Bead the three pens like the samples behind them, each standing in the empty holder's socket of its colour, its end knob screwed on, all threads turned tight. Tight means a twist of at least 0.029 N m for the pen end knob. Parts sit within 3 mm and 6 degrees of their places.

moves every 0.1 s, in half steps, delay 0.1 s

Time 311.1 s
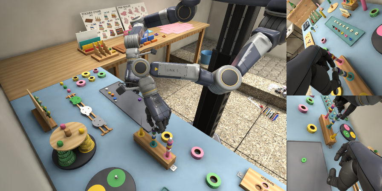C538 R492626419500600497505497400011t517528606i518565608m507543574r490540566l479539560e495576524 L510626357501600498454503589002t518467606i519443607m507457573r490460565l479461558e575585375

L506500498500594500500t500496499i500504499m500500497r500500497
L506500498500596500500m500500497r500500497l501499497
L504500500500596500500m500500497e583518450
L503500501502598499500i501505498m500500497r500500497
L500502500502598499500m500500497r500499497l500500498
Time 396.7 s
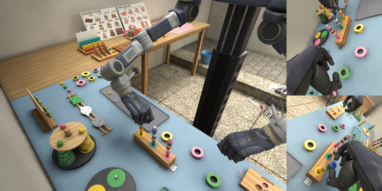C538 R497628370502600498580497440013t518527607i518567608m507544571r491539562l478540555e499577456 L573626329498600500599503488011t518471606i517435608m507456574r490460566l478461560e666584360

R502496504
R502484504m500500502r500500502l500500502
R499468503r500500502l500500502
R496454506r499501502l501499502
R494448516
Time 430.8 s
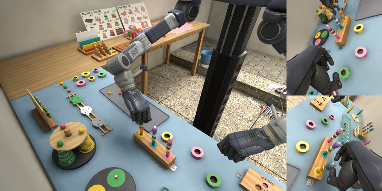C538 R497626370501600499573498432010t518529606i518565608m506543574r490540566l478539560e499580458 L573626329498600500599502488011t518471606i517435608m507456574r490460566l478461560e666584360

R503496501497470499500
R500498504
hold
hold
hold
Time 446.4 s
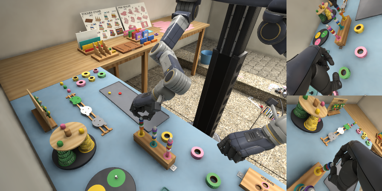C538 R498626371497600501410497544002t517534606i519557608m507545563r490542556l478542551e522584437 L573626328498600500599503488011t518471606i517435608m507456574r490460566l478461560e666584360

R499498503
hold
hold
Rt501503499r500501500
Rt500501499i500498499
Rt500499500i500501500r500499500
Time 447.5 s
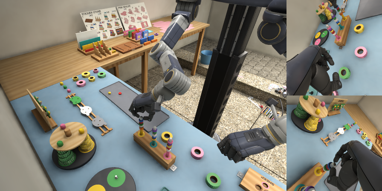C538 R498626371498600501410497544010t517529606i518562608m507545564r490541557l478542551e522584437 L573626328498600500599503488011t518471606i517435608m507456574r490460566l478461560e666584360

R500500504500496500500t500501500m500498508r500499505l501498506
R499500503500464500500m500500506l500499503
R497498503500424500500r500500502l501498503e455538562
R498498505500406500500m499501502r500500502l501499503
R498500505500404500500m499500502r500500502
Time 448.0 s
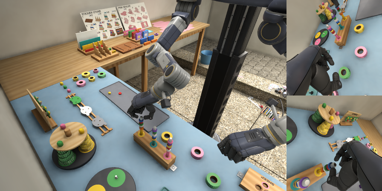C538 R497626371497600500400497497009t517529606i518564608m507544573r490540563l479539557e514591449 L573626328497600500599503488011t518471606i517435608m507456574r490460566l478461560e666584360

R499500503500404500500r500500502l500500502e456526581
R500498500500404500500m500500501r500500502
R500498500500404500500r500500502l500500501e466510573
R500498500499404498500
R498498501499406498500
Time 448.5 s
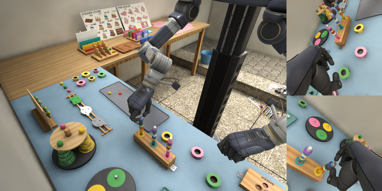C538 R497626371498600499442498418009t517530606i517564608m506543574r490540566l479539559e504596469 L573626329497600500599503488011t518471606i517435608m507456574r490460566l478461560e666584360

R498498501499408498500e472482531
R497498499499410498500
R497498499499412498500
R500498500498410501500
R502498499498408501500
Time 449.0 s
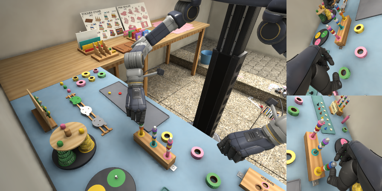C538 R497626370500600498525498403009t517530606i517564608m506543574r490540566l479539560e498589471 L573626329498600500599503488011t518471606i517435608m507456574r490460566l478461560e666584360

R502498499500410500500
R503498501500412500500
R503496501499426498500
R503496501499458498500
hold
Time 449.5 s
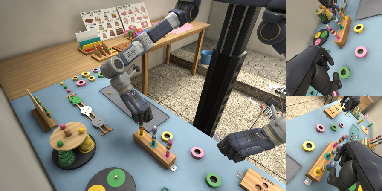C538 R497626369502600499581497442009t517530606i517564608m506543574r490540566l479539560e501578454 L573626328498600500599502488011t518471606i517435608m507456574r490460566l478461560e666584360

hold
hold
hold
hold
R502500504
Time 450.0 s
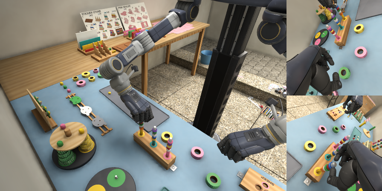C538 R497626370502600499581497442009t517530606i517564608m506543574r490540566l479539560e501578454 L573626329498600500599502488011t518471606i517435608m507456574r490460566l478461560e666584360

hold
hold
Rt500502500i500498500
Rt500505500i501495500
Ri501494500
Ri501494500
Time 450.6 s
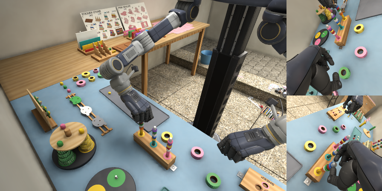C538 R497626370502600499581498442004t517533606i518561608m506543574r490540566l479539560e501578454 L573626329498600500599503488011t518471606i517435608m507456574r490460566l478461560e666584360

Ri500494500
Rt500498500i500499499
Rt500501498i500497497m500500498r500500498l500501499
Rt501503498i501497497m500500497r500500497l501500497
Rm500500497
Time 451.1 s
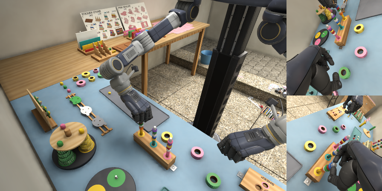C538 R497626370502600499581498442002t517533606i518558607m506543573r490540564l479539558e501578454 L573626329498600500599502488011t518471606i517435608m507456574r490460566l478461560e666584360

R500500504498526501500t501504499i501496499m500500497r500500497l501501497
R500500504498560501500m500500497r500500497l501500497e483542568
R499498507500580500500t500504498i500495498m500500497
R499498507500588500500m500500497r500500497l500500498
R500498504497592499500m500500497l500500498
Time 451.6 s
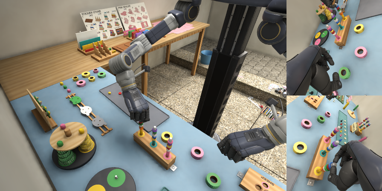C538 R497626370500600498538498408001t518534606i518557608m506543568r490540560l479539554e498588469 L573626329498600500599502488011t518471606i517435608m507456574r490460566l478461560e667584360

R502498504497590499500
R502498506499588498500i501495498m500500497r500501498l500501498
R502500506500590500500e513516495
R502500504500592500500
R500498504500596500500m500501498r500501499l500501499
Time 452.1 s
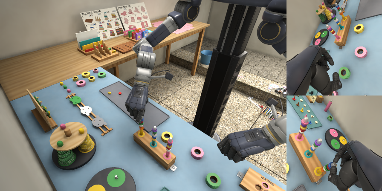C538 R497626371499600497455497411001t518534606i518557608m506544564r490541557l479540552e502594472 L573626329498600500599502488011t518471606i517435608m507456574r490460566l478461560e666584360

R500498504500598500500e528500438
R502500504502598499500
R502500504502598499500m500501500r499501499
R502500504502598499500e542474413
R502498506502598499500
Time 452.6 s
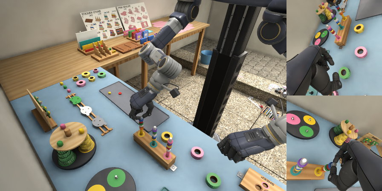C538 R497626371498600499401498483002t518534606i518557608m506545563r490542556l478541551e511592453 L573626328498600500599502488011t518471606i517435608m507456574r490460566l478461560e666584360

R504498505503598501500
R504498505501590502500
R504498505500554500500
R502498504500518500500
R500498504
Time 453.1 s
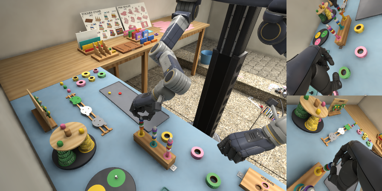C538 R498626372497600501410497544002t518534606i518557608m506545563r490542556l478541551e522585437 L573626328498600500599503488011t518471606i517435608m507456574r490460566l478461560e666584360

hold
hold
hold
R501498502
hold
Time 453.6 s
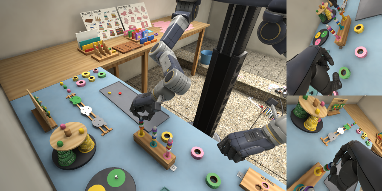C538 R498626372497600501410497544002t518534606i518557608m506545563r490542556l478541551e522585437 L573626328498600500599503488011t518471606i517435608m507456574r490460566l478461560e666584360

R499498503
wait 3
Rt500502499i501497498
Rt500499500i500499500
Rt500498500i500502500
Rt500497500i499503500
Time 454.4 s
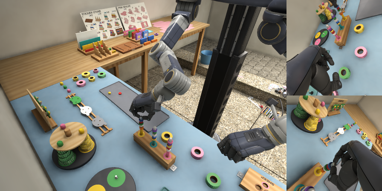C538 R498626371497600501410497544003t518533606i519558609m506545563r490542556l478541551e522584437 L573626328498600500599503488011t518471606i517435608m507456574r490460566l478461560e666584360

Rt500496501i499504500
Rt500496500i499506499m500499503r500499502l500499502
Rt500499500m500498507r501497503l501497503
Ri500502500m500498507r500499506l501498505
R499498503500478500500m500500507
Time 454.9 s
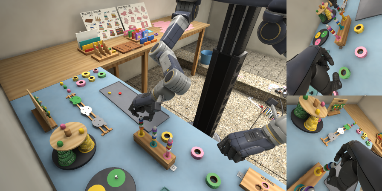C538 R498626371497600501410497544010t518529606i518565608m506544568r490540559l479539553e522584437 L573626329498600500599503488011t518471606i517435608m507456574r490460566l478461560e666584360

R499498503500438500500m500500505r500499503e460528549
R497498503500412500500r500500502l500500502
R498500505500406500500i500500499r500500502
R499500503500404500500r500501503l500500502e452526583
R500498500500402500500r500500502
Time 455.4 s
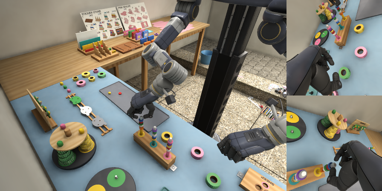C538 R497626371497600499403497478009t518530606i518564608m506543574r490540564l478539558e509593456 L573626329498600500599503488011t518471606i517435608m507456574r490460566l478461560e666584360

R500498500500404500500r500500502l500500502
R500498500500404500500e468504568
R500498500499404498500
R498498501499406498500
R498498501499410498500
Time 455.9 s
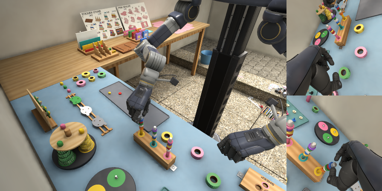C538 R497626371499600498460498408009t518530606i518564607m506543574r490540566l478539560e501594473 L573626329497600500599503488011t518471606i517435608m507456574r490460566l478461560e666584360

R498496501500412500500
R497496499500412500500
R499498498499410498500
R500498500499408498500
R503498501500410500500
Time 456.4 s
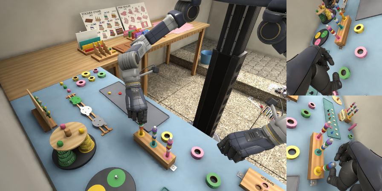C538 R497626370501600498543498410009t518530606i518564607m506543574r490540566l478539560e498585466 L573626329498600500599502488011t518471606i517435608m507456574r490460566l478461560e666584360

R504496500498416501500
R504496500497444499500
hold
hold
hold
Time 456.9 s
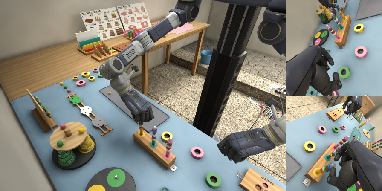C538 R498626370502600498581497442009t518530606i518564607m506543574r490540566l478539560e500578454 L573626328498600500599503488011t518471606i517435608m507456574r490460566l478461560e666584360

hold
hold
R500500504
hold
hold
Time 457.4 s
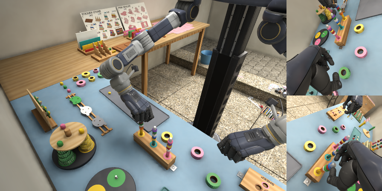C538 R497626370502600498581497442009t518530606i518564607m506543574r490540566l478539560e500578454 L573626328498600500599503488011t518471606i517435608m507456574r490460566l478461560e666584360

hold
Rt499505500i500495500
hold
Rt500504500
Ri500495500
Ri501495500
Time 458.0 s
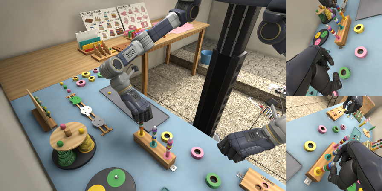C538 R497626370502600498581497442002t517534606i518560608m506543574r490540566l478539560e500578455 L573626328498600500599503488011t518471606i517435608m507456574r490460566l478461560e666584360

Rt500498499i500499499
Rt500501498i500498498m500500498r500500498l501501498
Rt500503498i500498498m500500497r500500497
R500500504500516500500t501504499i501496499m500500497l501501497
R500500504500552500500t501504499m500500497r500500497e482530555
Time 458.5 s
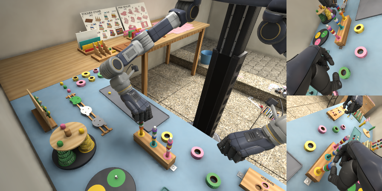C538 R497626370502600498578497438001t517534605i518558607m506543571r490540564l479540557e500579456 L573626328498600500599503488011t518471606i517435608m507456574r490460566l478461560e666584360

R500500504500578500500m500500497r500500497l501500498
R500500506500588500500t500504499m500500497r500500497l500500498
R502500506500592500500i500496498m500500497r500500497l500500498e512554554
R502500504498590501500m500500497l500500498
R499500503498590501500t501504498m500500497r500501497l500501498
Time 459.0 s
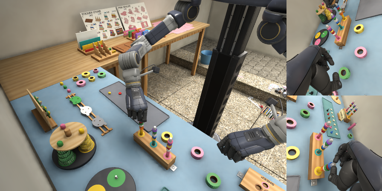C538 R497626371500600498508498400001t517534606i518558608m506543566r490540560l479540554e499591473 L573626329498600500599503488011t518471606i517435608m507456574r490460566l478461560e666584360

R502500504499590498500
R502500506499592498500m500501498r500501498l500501498
R500500504500594500500
R500500504501596502500m500501498r500501499l500501498
R502500504500598500500
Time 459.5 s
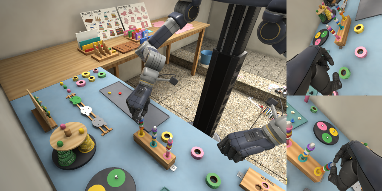C538 R497626371498600498428497431001t518535606i518558608m506544563r490541557l478541552e506597467 L573626329498600500599502488011t518471606i517435608m507456574r490460566l478461560e666584360

R504502505502598499500e533482419
R504500505502598499500r499501499
R502500504502598499500
R503500503502598499500
R506500504502596499500e553446415
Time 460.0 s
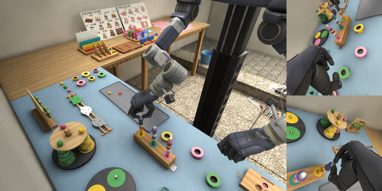C538 R497626371498600499401498517001t517535606i518558608m506545562r490542556l478542551e518590444 L573626329498600500599502488011t518471606i517435608m507456574r490460566l478461560e666584360

R504500505503564501500
R502500506
R502500506500504500500
Rt501503499r500501500
Rt501502500i501497499m500500501l500500501
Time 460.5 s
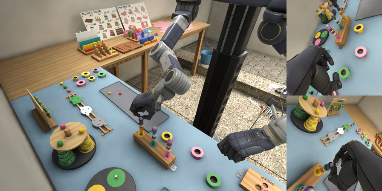C538 R498626372497600501410497544001t517535605i518558607m506545562r490543556l478542551e522585437 L573626329498600500599502488011t518471606i517435608m507456574r490460566l478461560e666584360

Rt500501500i500499500r500500501
Rt500499500i500501500m500500499r500499500l500500499
Rt500498500i500502500m500500499l500500499
Rt500496501i499503500
Rt500495500i499504500
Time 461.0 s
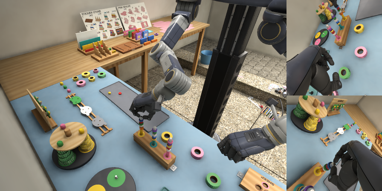C538 R498626372497600501410497544004t517533606i518560608m506545562r490542556l478542550e522585437 L573626328498600500599503488011t518471606i517435608m507456574r490460566l478461560e666584360

Rt500498500
Rt500499500i499503500m500499505r500499504l500500501
R499498503500498500500i500502500m500499506l501498505
R497498503500466500500m500501507r500497505l501498507
R496498502499424498500m500500506r500499505l501499504
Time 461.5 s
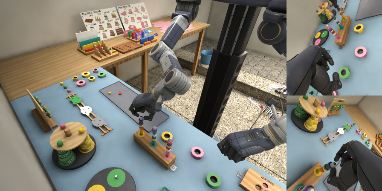C538 R498626371497600501406497534009t517530606i518564608m506544568r490540560l478540555e520587440 L573626328497600500599503488011t518471606i517435608m507456574r490460566l478461560e666584360

R497500503500402500500m500500506r500500504
R498500505500398500500r500501503l500500502e448536587
R499500503500398500500r500500502
R500498500500398500500r500500502
R500498500500400500500e465508576
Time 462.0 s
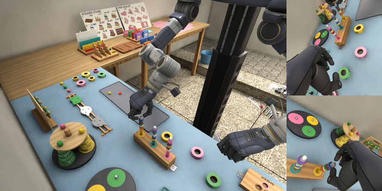C538 R497626371498600499419498442009t517530606i518564608m506544574r490540565l478540558e508596463 L573626329497600500599503488011t518471606i517435608m507456574r490460566l478461560e666584360

R500498500499400498500l501500501
R498498501499402498500
R498498501497406499500l501499501
R497498499497408499500
R499498498500410500500
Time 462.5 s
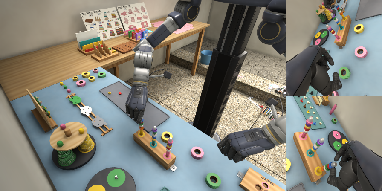C538 R497626371499600498498498400009t517530606i518564608m506544574r490540566l479539559e500593474 L573626329498600500599503488011t518471606i517435608m507456574r490460566l478461560e666584360

R499498498500410500500
R502498499499406498500
R502496499499408498500
R503496501500416500500
R503498501500426500500
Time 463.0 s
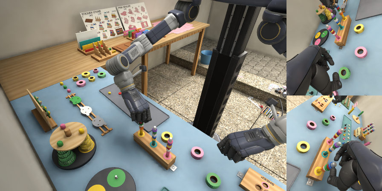C538 R497626370502600499574498432009t517530606i518564608m506544574r490540566l479539559e499581458 L573626328498600500599502488011t518471606i517435608m507456574r490460566l478461560e666584360

R503498503498440501500
R503496503498468501500
hold
hold
hold
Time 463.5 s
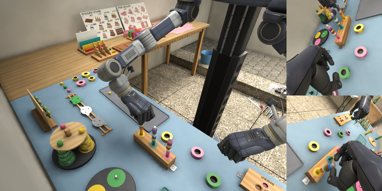C538 R498626370502600498589497455009t517530606i518564608m506544574r490540566l479539559e503574448 L573626329498600500599503488011t518471606i517435608m507456574r490460566l478461560e667584360

R500500504
Rt500505500i500495500
hold
Ri500495500
Ri501496500
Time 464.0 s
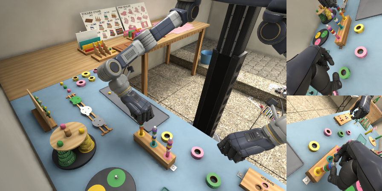C538 R498626370502600499589498455003t517534606i518560608m506544574r490540566l479539559e503574448 L573626328498600500599503488011t518471606i517435608m507456574r490460566l478461560e667584360

hold
Rt501499499i501498499
Rt501503498i500496497m500500497r500500497l500500498
Rt501506496i501493495
R500500504500510500500i501494497m500500497r500500497l501500497
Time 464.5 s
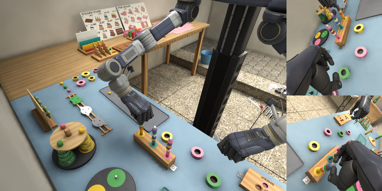C538 R498626370502600499589498455001t518534605i519557607m507544572r490540564l479539558e503574448 L573626328498600500599503488011t518471606i517435608m507456574r490460566l478461560e666584360

R500500504500538500500t501508497i501493497m500500497r500500497e479528548
R500500504500560500500m500500497r500500497l501501498
R499500507500572500500i501492497m500500497r500500497l500500498
R499502507500586500500m500500497r500500497l500500498
R500500504499586498500e515566557
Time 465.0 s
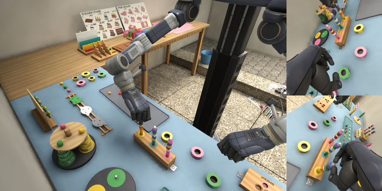C538 R497626370501600498550498413001t516534606i518557607m507544567r490540560l479539554e498586466 L573626329498600500599503488011t518471606i517435608m507456574r490460566l478461560e666584360

R502500504497554499500m500500497r500501497l500501498
hold
hold
R499500503500506500500t503508496m500501498r500501499l500501498
R500502504500542500500e524532505
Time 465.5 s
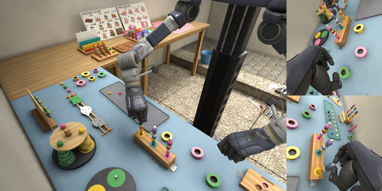C538 R497626370501600497526497404001t516535606i518557608m507544564r490541557l479541552e501592470 L573626328498600500599503488011t518471606i517435608m507456574r490460566l478461560e666584360

R500502506502578499500
R500502506500594500500r499501499
R500502506501598502500
R502502506500602500500
R502502506500606500500
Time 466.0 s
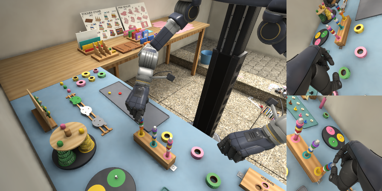C538 R497626371499600498445498417001t516535606i518557608m507545563r490542556l478541551e509601469 L573626329498600500599502488011t518471606i517435608m507456574r490460566l478461560e666584360

R502502506500606500500
R503500503501608502500
R505500502503608501500e537462406
R505500502501608502500
R504500500501604502500t504509496i501493497r500501499l500501500
